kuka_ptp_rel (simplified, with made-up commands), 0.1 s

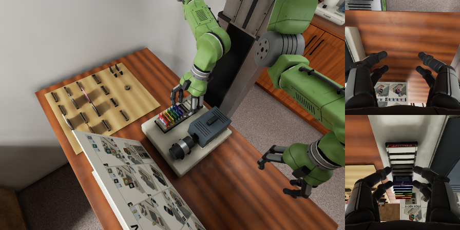R joints -62 -32 55 68 16 -100 4, 298 80 97, 29 0 -96, 0 100 0, 47, tips 19 -31 147, 18 31 147, -18 31 147, -18 -32 147. L joints 54 -23 35 97 53 -139 -91, 258 444 151, 0 0 -100, 0 100 0, 67, tips 18 41 146, 18 -41 146, -18 -41 146, -18 41 146. Torso joints 807. Base. Camera 600 329 623, -39 -39 -83, -78 62 8

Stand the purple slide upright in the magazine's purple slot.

R: GRIP(46.9)
L: GRIP(67.0)
